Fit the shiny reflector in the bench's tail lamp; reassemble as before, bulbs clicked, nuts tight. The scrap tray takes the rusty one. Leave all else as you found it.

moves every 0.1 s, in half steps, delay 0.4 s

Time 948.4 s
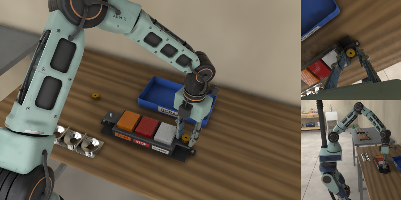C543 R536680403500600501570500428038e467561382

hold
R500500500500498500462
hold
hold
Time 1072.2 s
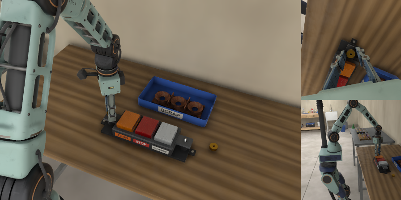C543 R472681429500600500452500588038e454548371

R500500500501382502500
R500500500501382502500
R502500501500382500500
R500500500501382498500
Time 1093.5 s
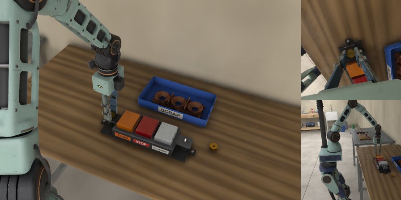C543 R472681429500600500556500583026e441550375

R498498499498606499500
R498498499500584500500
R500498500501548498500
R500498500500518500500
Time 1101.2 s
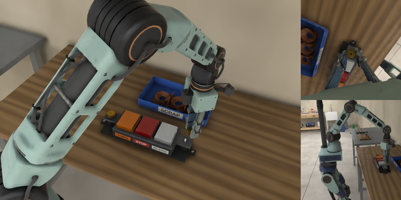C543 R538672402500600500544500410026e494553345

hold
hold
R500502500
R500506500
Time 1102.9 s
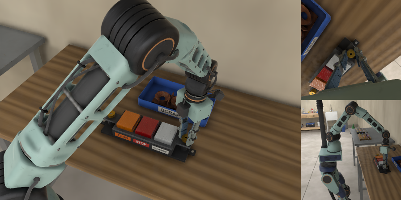C543 R537680402500600500537500407026e496556347

R498506499498622501500
R498506501498620501500
R499506502498620501500
R499506502499620502500
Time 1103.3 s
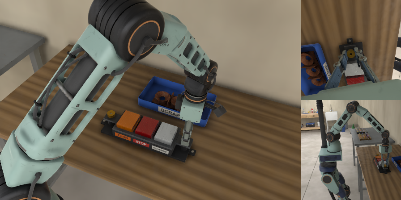C543 R537680402500600501460501408026e492554352

R499506502499622502500
R499506502498622501500
R499506502498622501500
R501506502500622500500
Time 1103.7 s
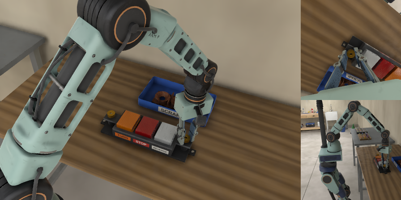C543 R537680402500600501401500483026e486554359

R502506501500622500500
R502506501498622499500
R502506501498620499500
R502506499500620500500
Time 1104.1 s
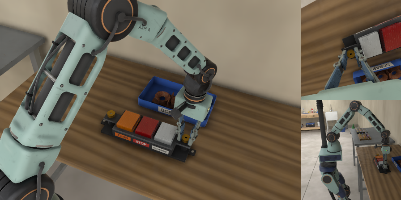C543 R536680402500600500426500567026e481554365

R502506499498622499500
R502506499498622499500
R503506497498622499500
R501504496498622499500
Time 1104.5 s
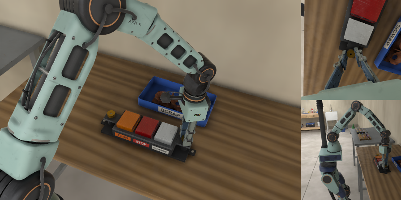C543 R536680402500600501494499600026e477556370

R501504496498624499500e470526539
R501504496498622499500
R499504496498622499500
R499504496498620499500
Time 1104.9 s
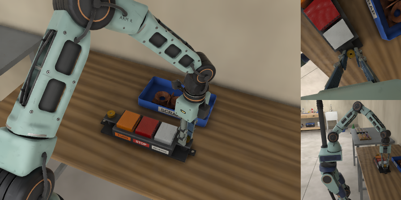C543 R536680403500600501581499558026e470559378

R499504496498622501500
R499504496498620501500
R497504495498602499500
R497504495498582499500
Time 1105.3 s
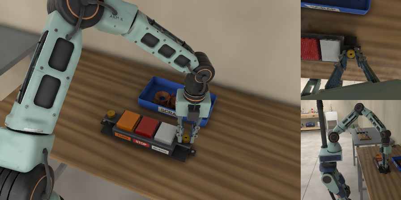C543 R536680403500600501596500473026e464564385

R497504495498550501500
hold
hold
hold
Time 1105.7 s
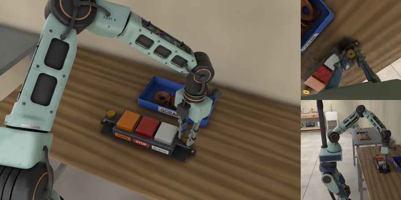C543 R536680403500600501557500418026e461569390

R497504497498500501512
hold
hold
R500500500500500500500
hold
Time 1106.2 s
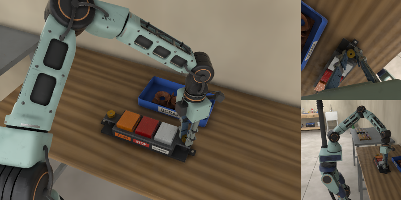C543 R536680403500600501545501411026e460570391

hold
R500500500500474500500
R500500500500426500500
R501500498500392500500e517476478
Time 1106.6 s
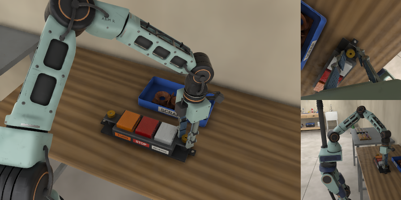C543 R536681403500600500545500411038e460570392

R501500498500382500500
R498500499499380502500
R500498500499380502500
R500500500502380501500
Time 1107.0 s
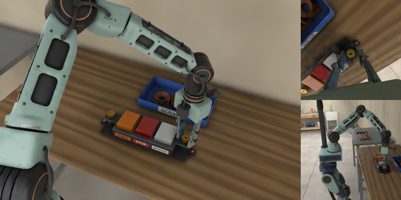C543 R536681403500600500580500441038e462567389

R500500500502380501500
R500500500500382500500
R499498502500380500500
R500500500499382502500
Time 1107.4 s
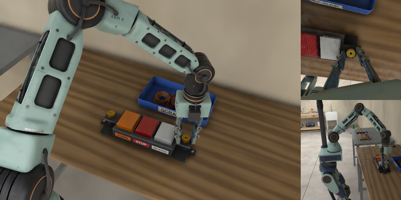C543 R536681402500600500597500526038e468562382

R500500500499380502500
R500500500501380502500
R500498500502382501500
R500500500502382501500e520492475
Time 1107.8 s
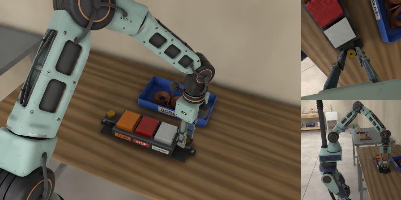C543 R536681402500600500541500591038e473558375

R500500500500380500500
R500500500500380500500
R500500500500380500500
R500500500502380501500
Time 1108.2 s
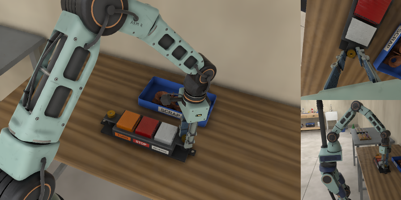C543 R536681402500600500465500594038e477556369

R500500500502380501500
R500498500500382500500
R500500500500380500500
R500500500502382501500
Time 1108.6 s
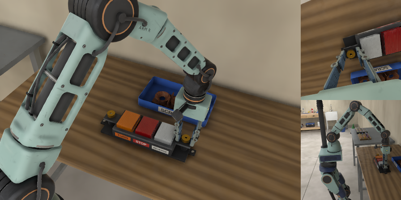C543 R536681402500600500402500519038e484554362

R500500500502382501500
R500500500502382501500
R500500500501380498500
R500500500501382498500
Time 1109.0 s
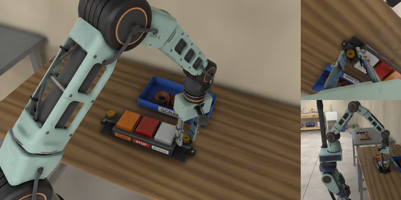C543 R536681402500600500423500436038e489554356

R500500500502382501500e519504476
R500500500502390501500
R500500500500408500500
R500498500500436500500e520508475
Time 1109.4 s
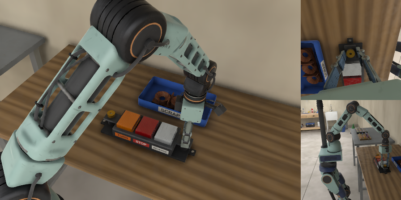C543 R536681402500600500490500400038e493555351

R500498500502472501500
hold
R500502500500500500500
hold
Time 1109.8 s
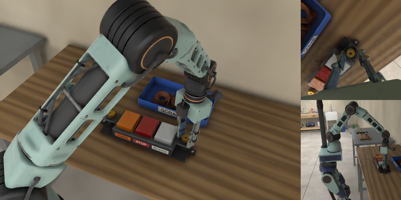C543 R536681402500600500564500423038e498556345

R500500500
R498500499500500500462
hold
R500500500
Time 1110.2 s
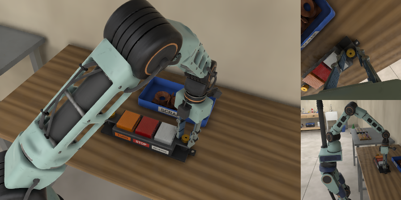C543 R537681402500600500567500425038e499557344

hold
hold
hold
R502500501500528500500
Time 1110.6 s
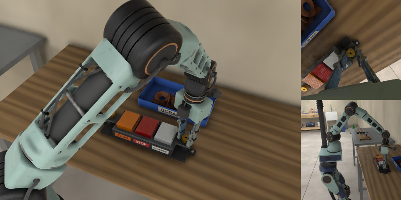C543 R536681401500600500567500425027e499557344

R500500500500574500500
R500500500500608500500
R502500501498618501500
R502500501498622501500
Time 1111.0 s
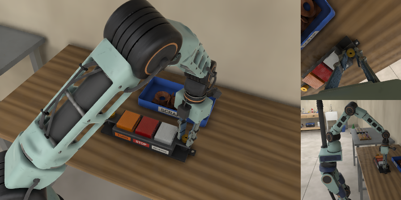C543 R536681401500600500561500421026e498556345

R501500498498622501500
R501500498498620499500
R501500498498620499500
R501500496498620501500
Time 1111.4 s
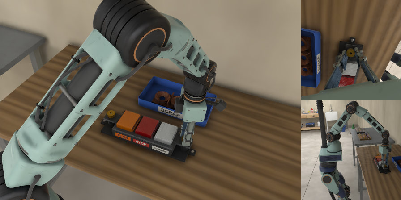C543 R536681402500600500493500400026e495555349

R501500496498618501500
R499500496498620501500
R499500496498620501500
R499500496497622503500
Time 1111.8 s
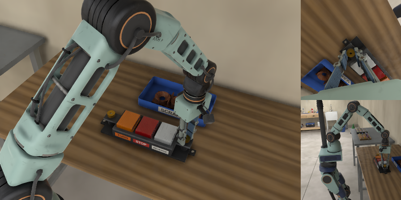C543 R536681402500600501412501453026e488554356

R497500495497620503500
R497500495499620502500
R497500495499618502500
R497500497499618502500
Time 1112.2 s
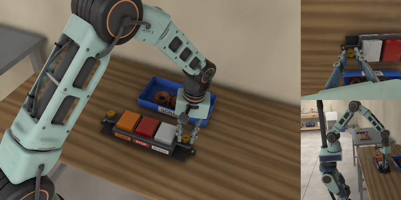C543 R537681403501600501404501529026e484554361

R497500497499620502500
R497500497499620502500
R497500497499620502500
R496500499499618502500
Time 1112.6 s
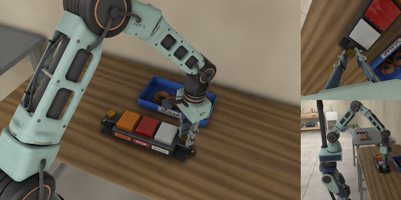C543 R537681402501600501473500596026e478555369

R496500499500618500500
R496500499498620499500
R496500499498618499500
R498498499500620500500
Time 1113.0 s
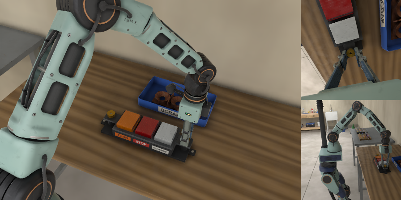C543 R537681402500600500549499587026e474557374

R498498499500620500500
R498498499498620499500
R500498500498622499500e472532538
R500498500498610499500
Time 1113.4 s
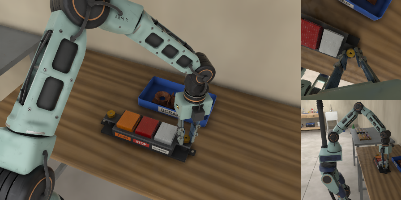C543 R536681402500600501600500506026e467562382

R500498500498592499500
R500498500498564499500
R500498500500530500500
hold
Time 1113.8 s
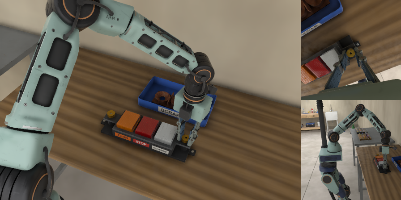C543 R536680403500600500568501427026e462567389

hold
R501498498500500500500
R501498498500500500512
hold
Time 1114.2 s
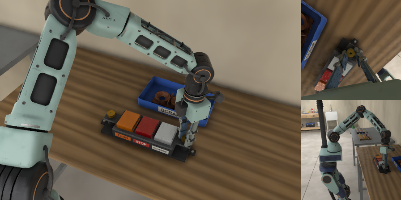C543 R536680403499600500545501411026e460570391

hold
hold
R499502502500492500500
R500500500500450500500
R500500500500406500500
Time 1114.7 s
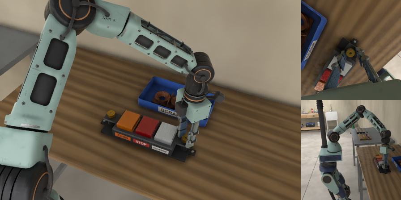C543 R536680403500600500545501411039e461569391

R500500500500386500500
R500500500500382500500
R500500500500378500500
R500500500500380500500e522480473
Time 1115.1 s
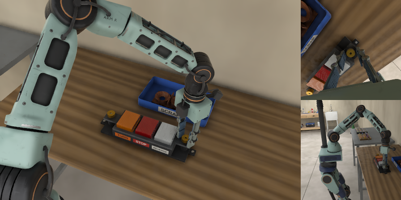C543 R536680403500600500574500433039e462567388

R500500500501382502500
R500500500499382502500
R500498500500382500500
R499500502502380501500
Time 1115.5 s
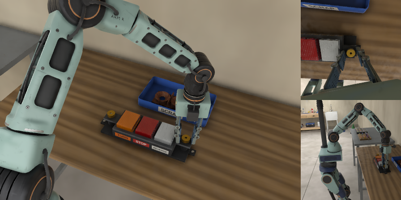C543 R536680402500600500599500515039e467561382

R500500500502380501500
R501500498500380500500
R500500500500382500500
R500500500499380502500
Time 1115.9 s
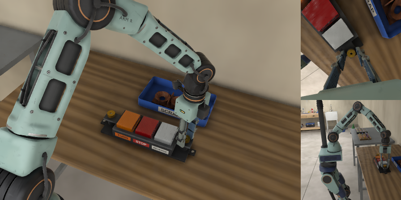C543 R536680402500600500560500580039e471559377

R500500500499382502500
R500500500502382501500
R500500500502380501500
R500500500500380500500
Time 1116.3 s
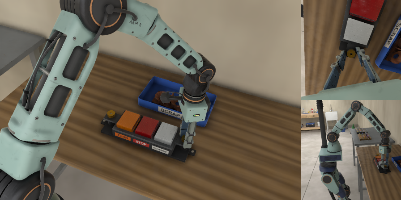C543 R536681402500600500464500593039e478555368

R500500500500382500500e519498478
R500500500502380501500
R500500500502382501500
R500500500500380500500
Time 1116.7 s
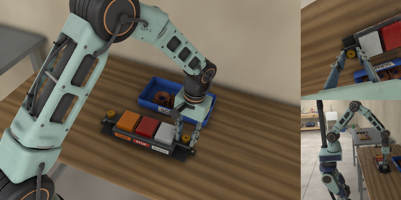C543 R536681402500600500405500532039e484554362

R500500500500380500500
R500500500502380501500
R500500500502380499500
R500500500502382499500
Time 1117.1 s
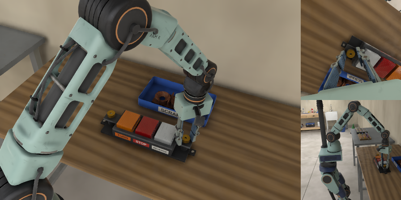C543 R536681402500600500416500445039e489554356

R500500500500380500500
R500500500500382500500
R500500500502400501500
R500500500502420501500
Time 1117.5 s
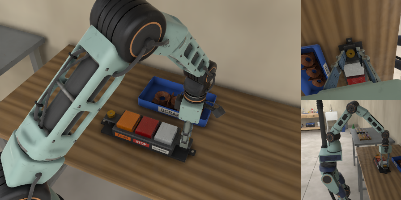C543 R536681402500600500490500401039e494555349

R500500500500454500500
R500500500500484500500
hold
hold
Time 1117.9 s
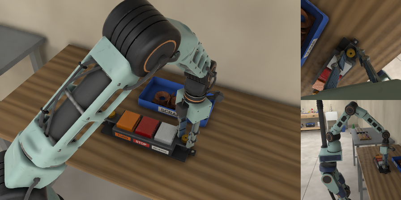C543 R537681402500600500561500421039e499557344

R500500500500502500462
hold
hold
hold
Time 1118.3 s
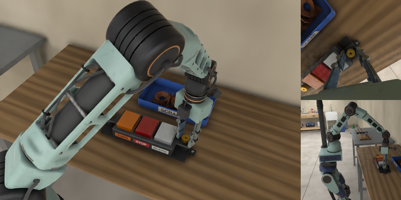C543 R537681402500600500567500426039e500557343

hold
hold
R500500500500508500500
R500500500500550500500
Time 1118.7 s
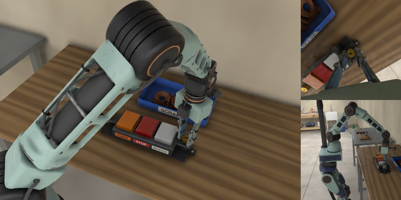C543 R537681402500600500566500425026e500557343

R498502499500594500500
R498502499500614500500
R500502500499618502500
R501502498499620502500
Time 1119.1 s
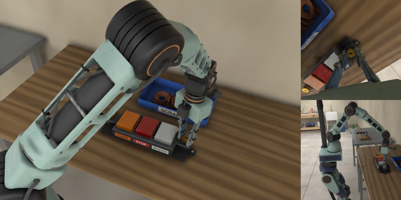C543 R537681402500600500554500416026e499557345

R499502498498620501500
R499502498498622501500
R499502498498622501500
R499502498498620501500
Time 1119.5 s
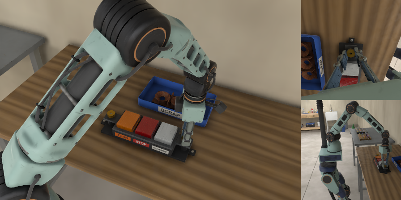C543 R536681402500600501471501404026e493555350

R499502498498618501500
R499502498498618501500e473504536
R499502498499618502500
R499502498499618502500
